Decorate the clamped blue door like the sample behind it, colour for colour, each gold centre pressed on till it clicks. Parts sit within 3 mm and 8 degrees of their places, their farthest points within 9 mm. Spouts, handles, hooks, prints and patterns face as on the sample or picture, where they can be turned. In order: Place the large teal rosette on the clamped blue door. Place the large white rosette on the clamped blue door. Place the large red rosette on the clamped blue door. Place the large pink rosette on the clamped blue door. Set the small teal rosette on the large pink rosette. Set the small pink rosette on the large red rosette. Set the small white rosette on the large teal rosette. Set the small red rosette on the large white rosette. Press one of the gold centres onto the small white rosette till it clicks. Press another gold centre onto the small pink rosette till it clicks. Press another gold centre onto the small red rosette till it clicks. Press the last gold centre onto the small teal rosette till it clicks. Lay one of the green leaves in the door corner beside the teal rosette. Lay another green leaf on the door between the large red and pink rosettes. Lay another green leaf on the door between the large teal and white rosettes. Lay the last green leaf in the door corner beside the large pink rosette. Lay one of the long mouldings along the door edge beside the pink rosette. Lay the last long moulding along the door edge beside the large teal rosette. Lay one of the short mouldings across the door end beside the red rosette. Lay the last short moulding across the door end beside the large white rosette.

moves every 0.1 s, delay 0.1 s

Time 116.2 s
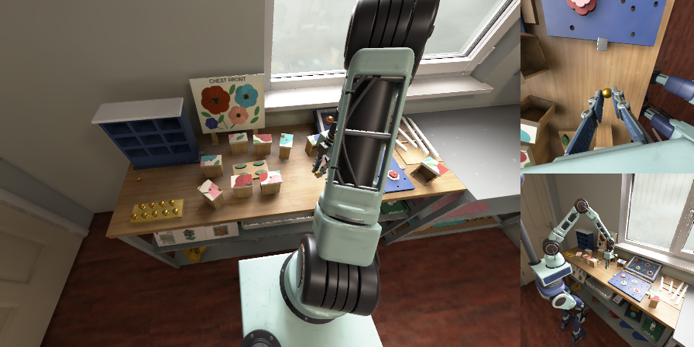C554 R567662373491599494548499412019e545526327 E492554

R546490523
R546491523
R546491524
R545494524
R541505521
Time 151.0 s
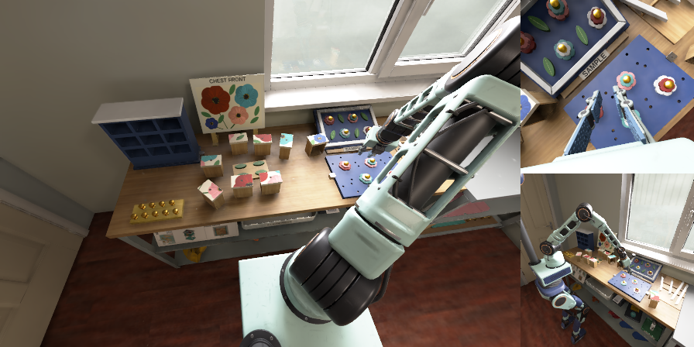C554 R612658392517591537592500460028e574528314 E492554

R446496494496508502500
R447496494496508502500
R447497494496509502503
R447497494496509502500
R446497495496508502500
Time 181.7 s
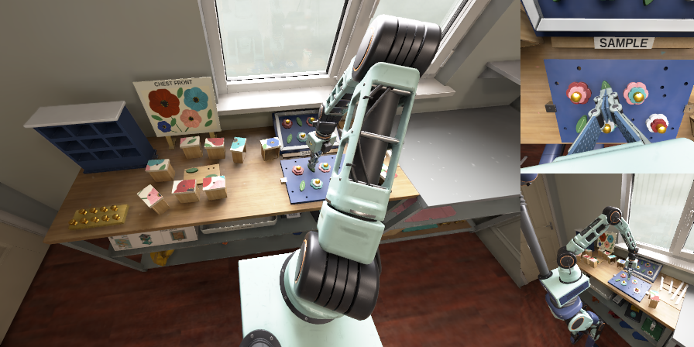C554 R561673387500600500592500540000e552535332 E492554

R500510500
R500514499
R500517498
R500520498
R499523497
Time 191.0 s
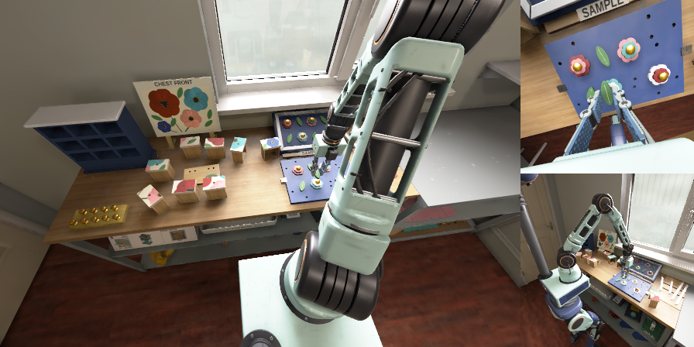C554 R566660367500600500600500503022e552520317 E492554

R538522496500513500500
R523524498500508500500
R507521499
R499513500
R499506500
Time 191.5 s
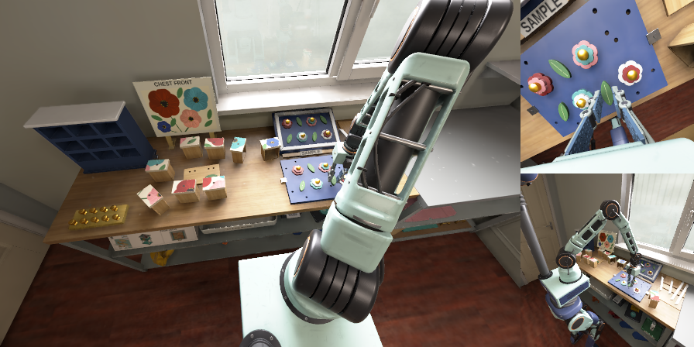C554 R580671365499600500599500487022e559527322 E492554

hold
hold
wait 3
R499501501
R499503501
R500505500
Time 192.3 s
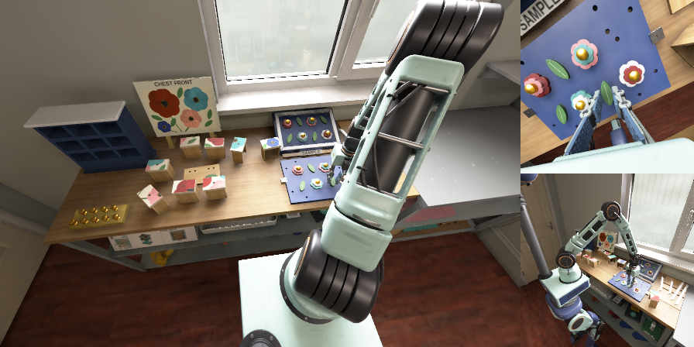C554 R580672365500600500599500487022e559528323 E492554

R500505500
R500505500
R500506500
R500506500
R500506499
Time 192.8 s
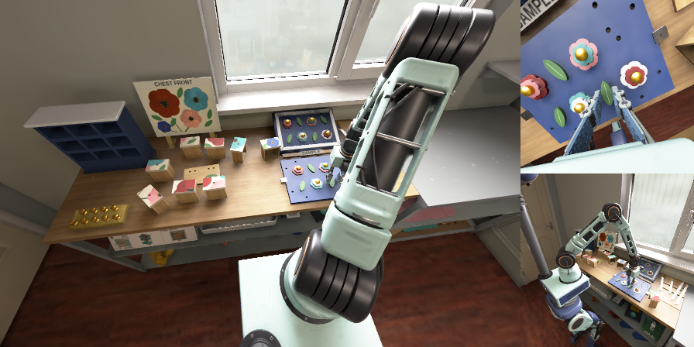C554 R580674366500600500599500487022e560529325 E492554

R500509499
R499511499
R500499500
hold
hold
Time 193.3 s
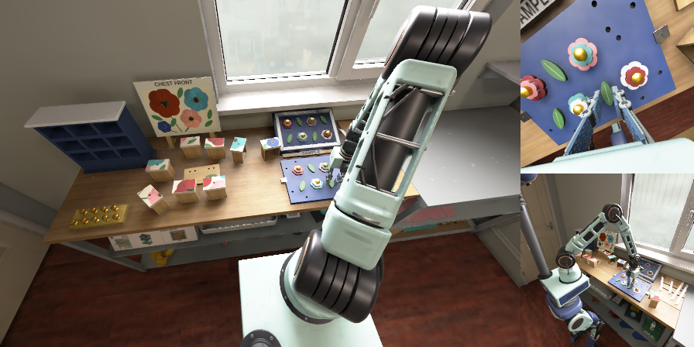C554 R580675365500600500599500487023e560530324 E492554

hold
hold
hold
R500499500500500500510
R500499500500500500509
hold
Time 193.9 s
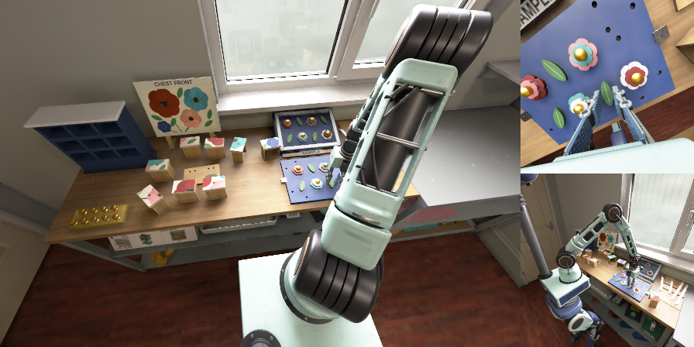C554 R580675366500600500599500487032e560530324 E492554

hold
R500498500
R500492500
R500490501500500500468
hold
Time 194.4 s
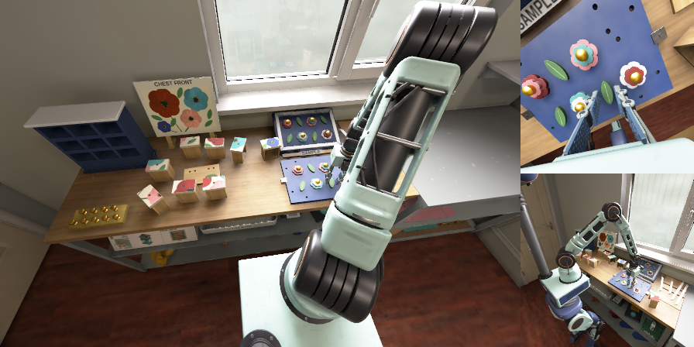C554 R580672366500600500599500487026e560528323 E492554

hold
hold
hold
hold
R500502500
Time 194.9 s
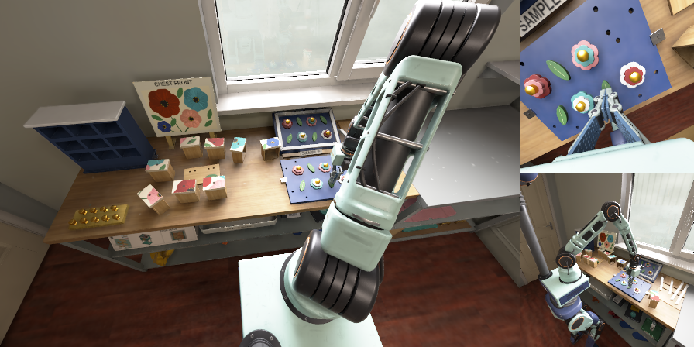C554 R580672366500600500599500487000e559528323 E492554

R500505500
R500507500
R500508499
R500509499
R499513498
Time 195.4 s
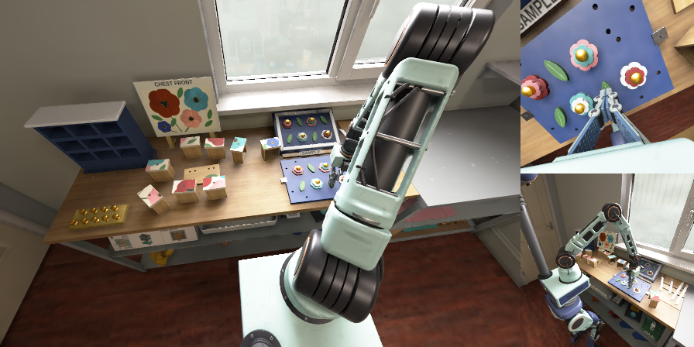C554 R580674366500600500599500487000e560529325 E492554

R499516498
R499517498
R499519497
hold
R499516498
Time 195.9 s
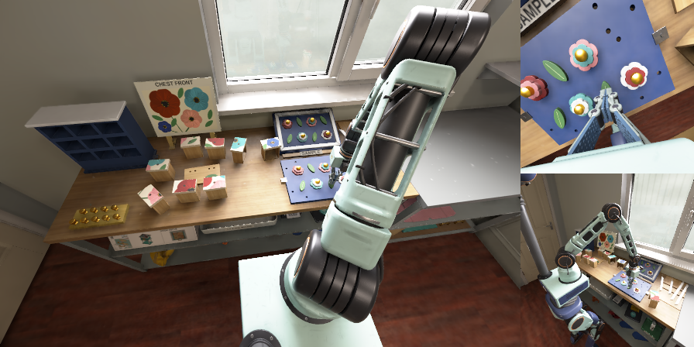C554 R580675367500600501599500487000e561530326 E492554

R499510499
R500504499
R500501499
R500499500
hold
hold
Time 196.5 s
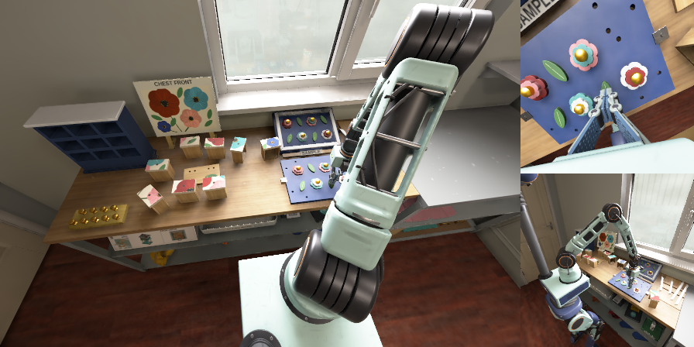C554 R580674366500600500599500487000e560529324 E492554

hold
R499489500
R496478500500498500500
R482473501500493500500
R467475502500487500510
R458483503500483500508
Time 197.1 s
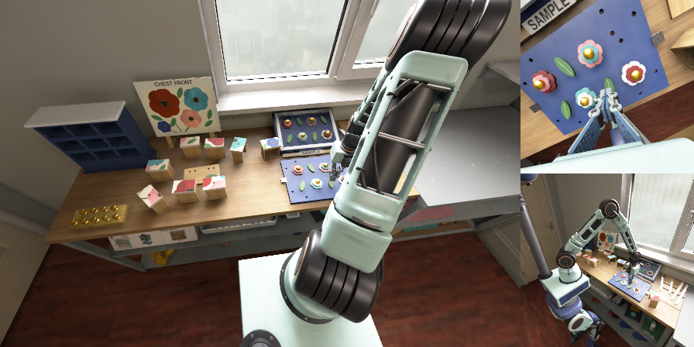C554 R574665366500600500600500495000e554522319 E492554

R456491503500482500509
R455495504499482500500
R454495503499482500505
R454495503500481500500
R454495503500481500503
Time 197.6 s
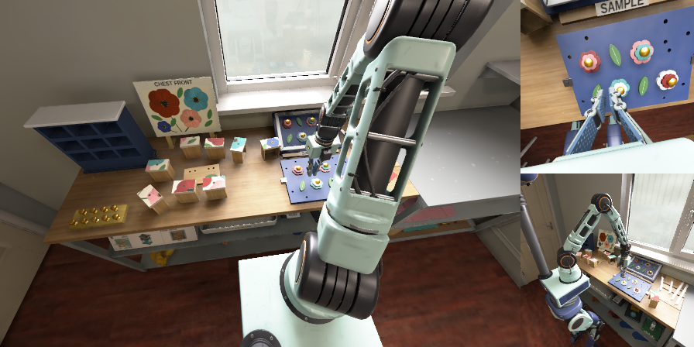C554 R550660368500600500596500529011e543518317 E492554

R454495503500482500500
R454495503500482501503
R455495503500482501500
R454495503500482501500
R453495503500482500500
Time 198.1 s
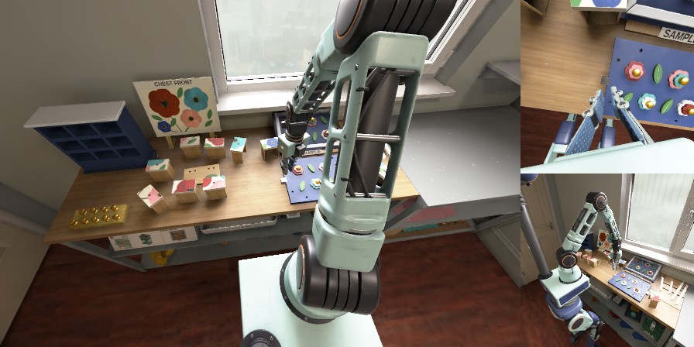C554 R522657369500600500577500563017e533517317 E492554

R455495503500482500505
R454495504500481500500
R454495503500481501503
R454495503500482501500
R454495503500482500503
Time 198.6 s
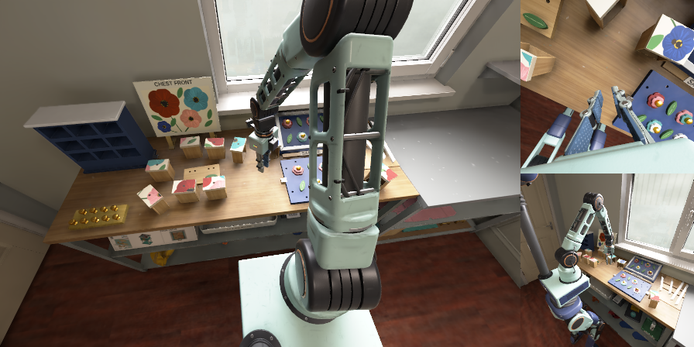C554 R496654371500600500550500586025e524518319 E492554

R455496503500482500500
R454496503500482501503
R454496503500482501500
R454496503500482500503
R454500503500481500500
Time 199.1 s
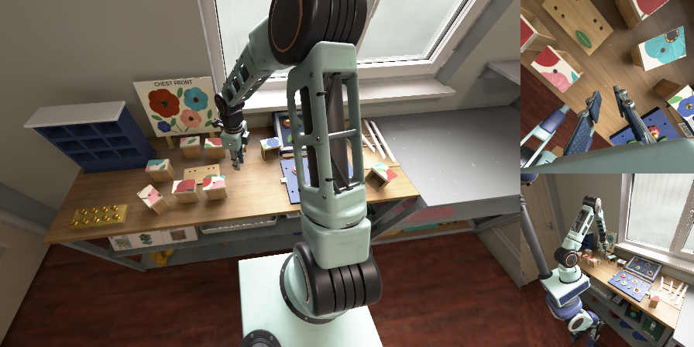C554 R473652372500600500521500598032e514524323 E492554

R455504503500481501503
R455511503500482501500
R456518503500483500500
R464531502501486500500
R476539501501490501500
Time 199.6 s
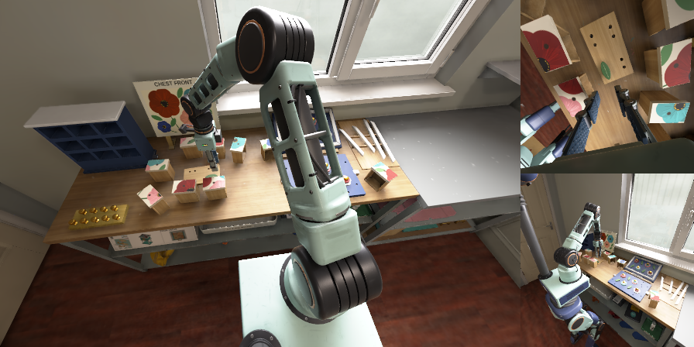C554 R449658374501600499487501599036e501537331 E492554

R489534501
R497524501
R499512500
R500505500
R501502500500499500500
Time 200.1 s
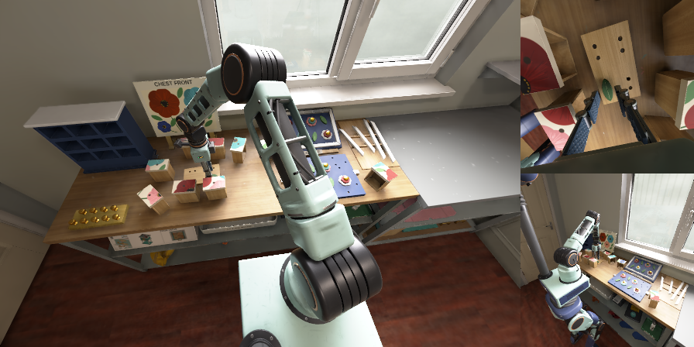C554 R444671374500600500481500598036e497544334 E492554

hold
hold
hold
R501504501
R501509501
R501511500500501500500
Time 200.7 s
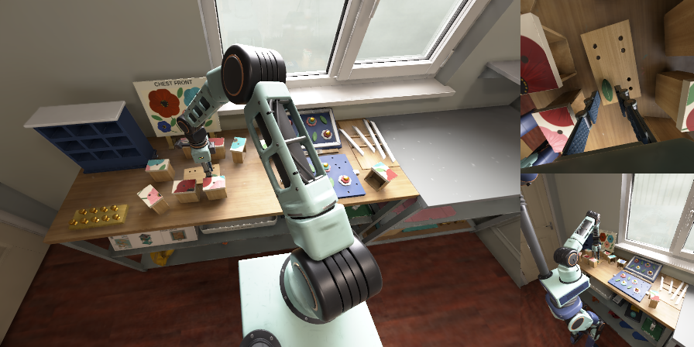C554 R445674374500600500480500598036e497546335 E492554

R500510500
R500506500
R500502500
hold
R500500500500500500478
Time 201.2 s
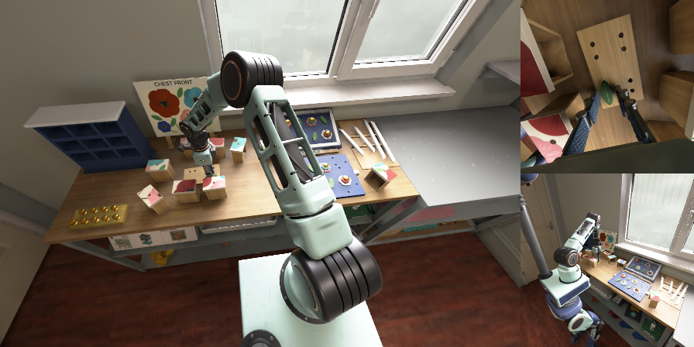C554 R445677374500600500481500598036e496547335 E492554

hold
hold
hold
hold
hold
R500490500
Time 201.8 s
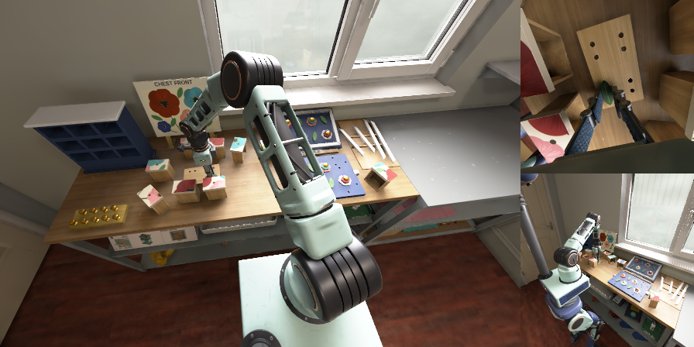C554 R445677374500600500481500598023e496547335 E492554

R503479500
R514471501500503500500
R528470503500506500500
R541479504500509500500
R548489505499511500500
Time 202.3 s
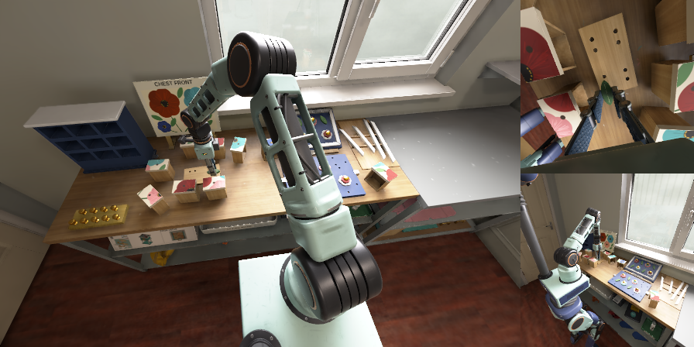C554 R453664375500600501487499599023e505535331 E492554

R550495506499512500500
R551496506500512500500
R551496505500512500500
R552497505499512499500
R552497506499512499500
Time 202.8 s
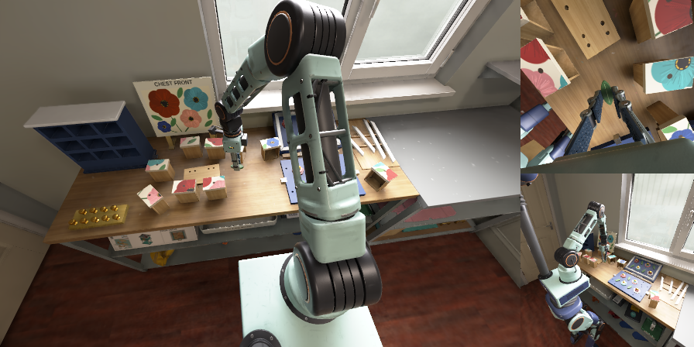C554 R481661378499600500510500599023e520528329 E492554

R551496506500511499500
R551496505500511499500
R552496506500512500500
R552497506500512500500
R551497506500512499500
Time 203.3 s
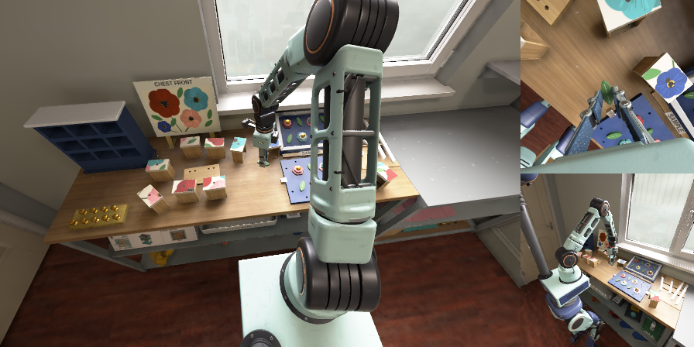C554 R510659381500600500532500595023e534524326 E492554

R551496505500512499500
R551496505500511500500
R552496506500511500500
R551497506500512500500
R550497505500512499500
